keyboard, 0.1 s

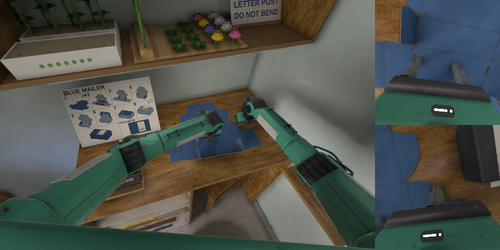R 309 730 640, -7 94 34, 98 0 19, 0. L 100 728 529, -5 97 26, 98 0 19, 80. Base. Camera 744, 0 76 65, 100 0 0

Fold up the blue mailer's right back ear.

R> a4 s1
